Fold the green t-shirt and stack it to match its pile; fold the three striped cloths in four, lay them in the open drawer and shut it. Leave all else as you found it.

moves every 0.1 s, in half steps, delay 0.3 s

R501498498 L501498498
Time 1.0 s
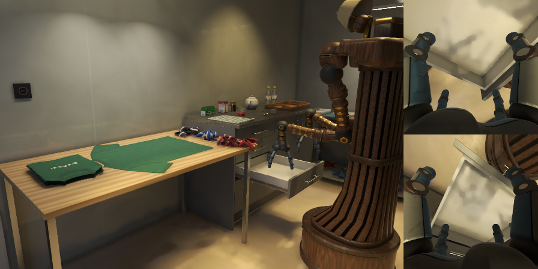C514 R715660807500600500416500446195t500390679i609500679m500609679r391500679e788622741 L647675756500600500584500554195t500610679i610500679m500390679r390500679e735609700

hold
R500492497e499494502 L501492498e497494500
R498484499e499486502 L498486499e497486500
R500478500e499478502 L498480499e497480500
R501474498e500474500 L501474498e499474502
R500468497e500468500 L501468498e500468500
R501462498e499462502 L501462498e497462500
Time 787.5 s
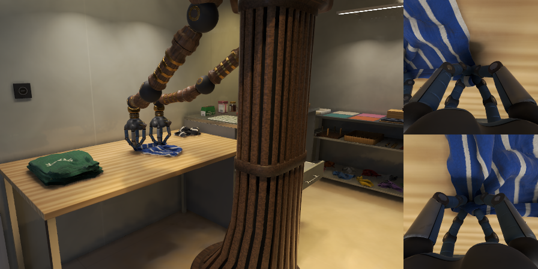C514 R428626726500600500400500499031t500475679i525500679m500526679r475501679e507525662 L395623691500600500502500400001t500511675i509502673m502490674r490503674e439530598

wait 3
R504498498
R505490496t500496500i504500500m500504500r496500500
R510468497t500493500i507500500m500507500r493500500
R511452498t500497500i504500501m500503500r496500500
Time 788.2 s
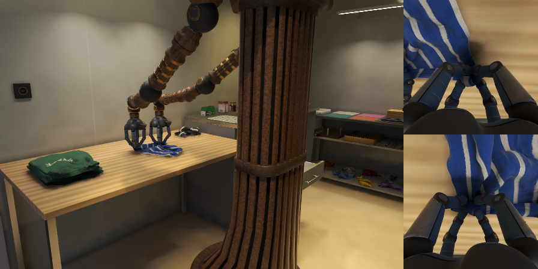C514 R429626726500600500400500499031t500475679i525500679m500525679r476500679e507525662 L395623691500600500502500400001t500511675i509502673m502490674r490503674e439530598

R511448498t500494500i507500501m500507500r493500500e493500485
R514454490t500491500i509500500m500509500r490500500
R523470467r491500500
R532486452t500495500
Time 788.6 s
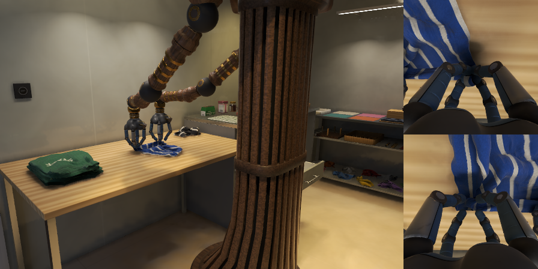C514 R430618726500600500400500499040t500470679i530500679m500530679r471500679e508528658 L395623691500600500502500400001t500511675i509502673m502490674r490503674e439530598

R537490445
R537488445
R537490445
R534490445
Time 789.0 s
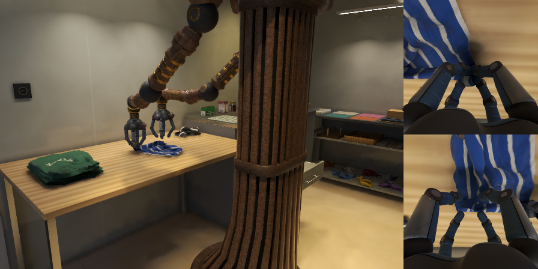C514 R435612719499600501400499499057t500461679i538500679m500538679r462500679e512534648 L394623691500600500502500400001t500511675i509502673m502490674r490503674e439530598

R534490445e528522464
R537490445
R537490445
R535490447
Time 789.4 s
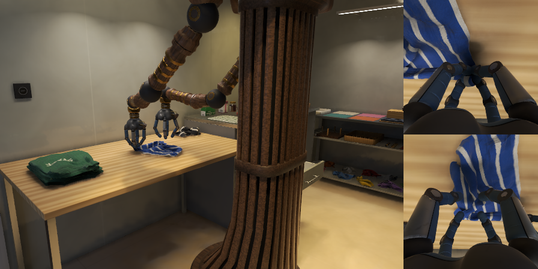C514 R442610707499600501400499499058t500461679i538500679m500539679r461500679e521543638 L395623691500600500502500400001t500511675i509502673m502490674r490503674e439530598

R534490445
R537490445
R537490445
R535490447
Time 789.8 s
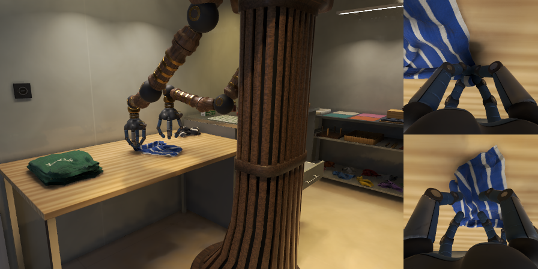C514 R449608696499600501400499499058t500461679i538500679m500539679r461500679e531549631 L395623691500600500502500400001t500511675i509502673m502490674r490503674e439530598

R534490445e536516484
R534490445
R535490444
R528492446
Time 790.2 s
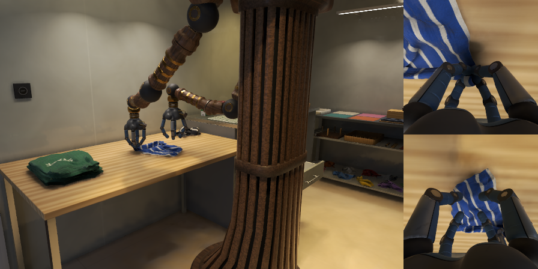C514 R457605683500600501400500499058t500461679i538500679m500539679r461500679e543555627 L395623691500600500502500400001t500511675i509502673m502490674r490503674e439530598

R510498448
R493504448
R485506448
R484506447
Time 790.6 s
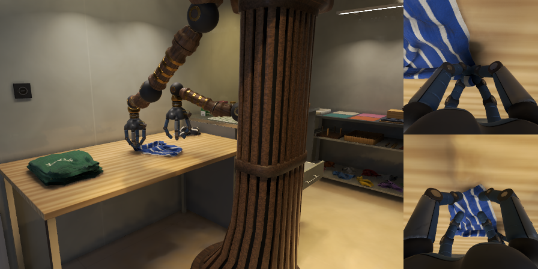C514 R463603672499600501400500499058t500461679i538500679m500539679r461500679e554559625 L395623691500600500502500400001t500511675i509502673m502490674r490503674e439530598

R487504446
R488504447
R487504449e492494480
R488502457
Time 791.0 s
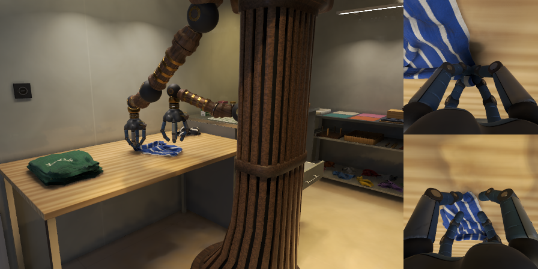C514 R460605659500600501400500499058t500461679i538500679m500539679r461500679e555560623 L394623691500600500502500400001t500511675i509502673m502490674r490503674e439530598

R496500478
R503500495
hold
hold
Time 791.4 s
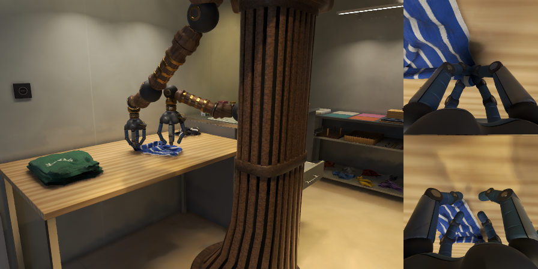C514 R457605650500600501400500499058t500461679i538500679m500539679r461500679e554559620 L395623691500600500502500400001t500511675i509502673m502490674r490503674e439529599

hold
hold
R502500501
hold
R502500501
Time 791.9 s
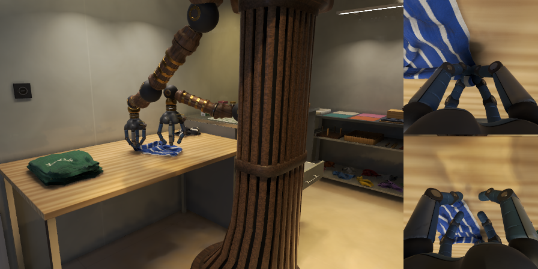C514 R457605649500600500400500499058t500461679i538500679m500539679r461500679e555559620 L395623691500600500502500400001t500511675i509502673m502490674r490503674e439529599

hold
hold
R502508514500492500500
R502518528500484500500
R502520536500482500500
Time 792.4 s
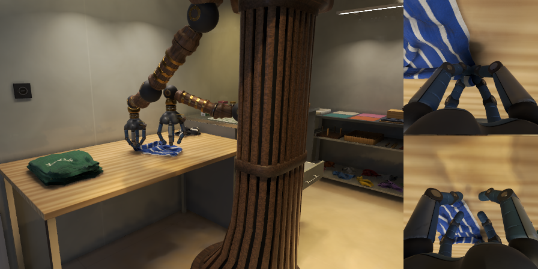C514 R457606649500600500400500499058t500461679i538500679m500539679r461500679e554559620 L394623691500600500502500400001t500511675i509502673m502490674r490503674e439529598

R500520534500482500500t500501500r501500500
R501520533499482502500
R501520533500482503500
R503520534502484501500
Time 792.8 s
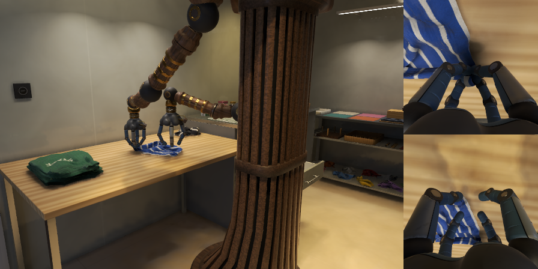C514 R457609653500600500400500491058t500461679i538500679m500539679r461500679e554559621 L395623691500600500502500400001t500511675i509502673m502490674r490503674e439529598

R501520533502484501500
R501520533502482501500
R501518530500482500500
R502510518
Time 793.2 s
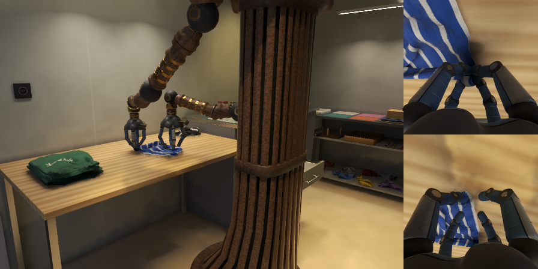C514 R456614662500600500403500476057t500462679i538500679m500539679r462500679e552559624 L395623691500600500502500400001t500511675i509502673m502490674r490503674e439529598

hold
R504498498502500501500
hold
R503500500
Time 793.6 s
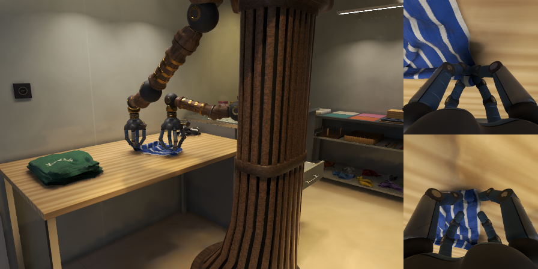C514 R456618668501600500406500465057t500462679i538500679m500539679r462500679e551558625 L394623691500600500502500400001t500511675i509502673m502490674r490503674e439529598

R502512504500494500500 L508498499
R504522508500486500500t500499500r499500500 L512498496
R505526506500484500500 L515498493
R505526506499486502500 L513496495
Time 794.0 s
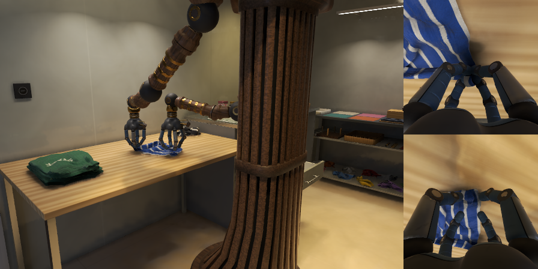C514 R456618668500600500406500465057t500462679i538500679m500539679r462500679e551558626 L395623691500600500502500400001t500511675i509502673m502490674r490503674e439530598

R505524503499492502500 L510496497
R504522501
R503520500
R503518500502500501500
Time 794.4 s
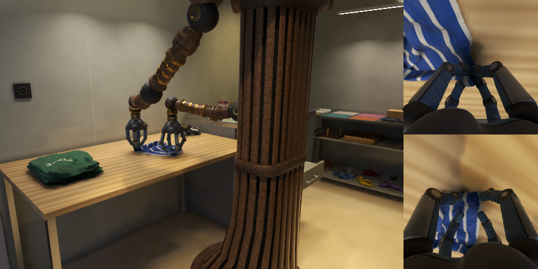C514 R456624670500600500411500455058t500461679i538500679m500539679r461500679e552559627 L397623690500600500502500400001t500511675i509502673m502490674r490503674e440532596

R503510500
hold
hold
R503504500
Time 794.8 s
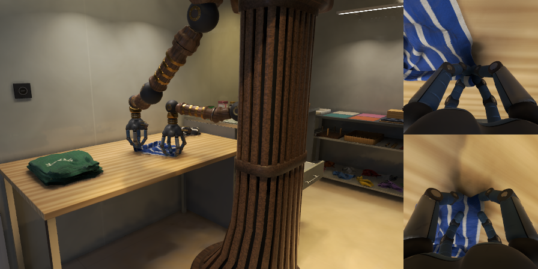C514 R457628670500600500411500454058t500461679i538500679m500539679r461500679e553559627 L397623690500600500502500400001t500511675i509502673m502490674r490503674e440532596

R502508501
hold
hold
Rt500503500i498500501m499497500r503500500
R502508501t500505498i493500498m499492497r508500497
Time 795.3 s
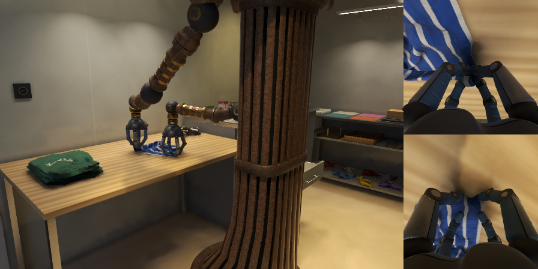C514 R457629670500600500411500454057t500462679i538500678m500538679r461500679e553559627 L397623690500600500502500400001t500511675i509502673m502490674r490503674e440532596

Rt500517493i476500490m499476489r524500489
R500506503t500527486i462500479m500462478r538500478
Rt500527485i463500476m500463476r537500476
R502498501t500518490i476500484m500476485r524500485 L504498498
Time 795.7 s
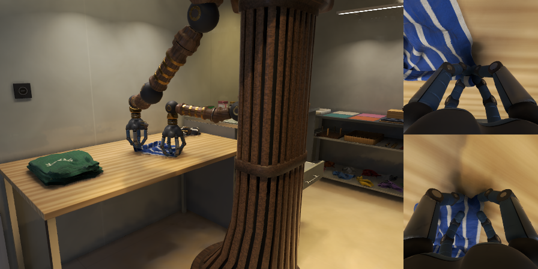C514 R456630670500600500411500454049t500465678i534500677m500534677r466500677e552559627 L397623690500600500502500400001t500511675i509502673m502490674r490503674e440531597

R502498501i482501490m501482491r516502492
Rt500510495m502482490
R502500501t500511495i481500489m502481488r518502489
Rt500512493i479500486m502480485r520502486e486496492
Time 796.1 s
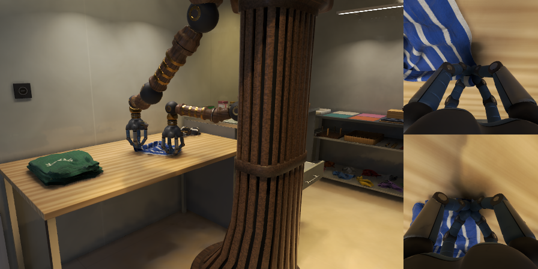C514 R456630671500600500411500454004t500487668i511500666m498510666r491498666e552559628 L397623690500600500502500400001t500511675i509502673m502490674r490503674e440532596

Rt500513492i478500485m502479484
Rt500514492m502478484r521502485
R502500501i477500484
Rm502477483r522502484
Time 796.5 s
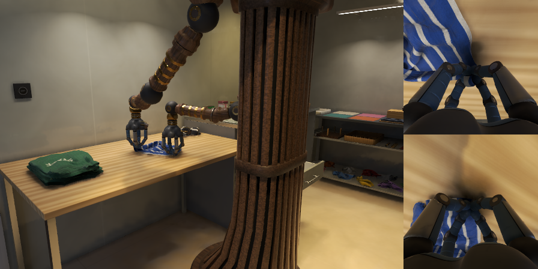C514 R456630671500600500411500454003t500487670i511500669m498510669r491498668e551559627 L397623690500600500502500400001t500511675i509502673m502490674r490503674e440532596

Rt500515491i476500483m502476482r523502483
hold
Rt500515490i475500482m502475481r524502483
Rt500516489r524502482
Ri474499481m502474480r525502482
hold
Rr525502481
R501502498t500517489
Rm501473479
Ri473500480
R503500500t500517488r526502480
R504492498 L503492500500496500500
R505482496500504500500t500518488 L504486501500492500500
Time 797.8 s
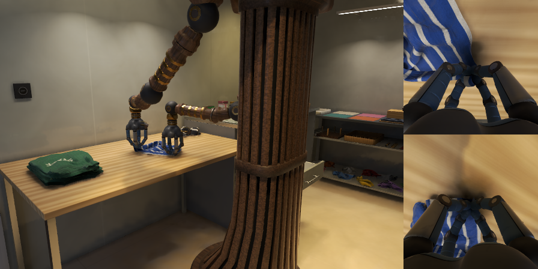C514 R456630671500600500411500454002t500488672i511500671m499510671r491498670e551558626 L397623690500600500502500400001t500511675i509502673m502490674r490503674e440532596

R505476496500506500500i473500479m502472478 L506484502500490500500
R505474496500506500500 L506482502500490500500
R506476495500504500500i472499479r527502480 L506482502500490500500
R505476493500504500500r528502479 L504484501500488500500e493490507
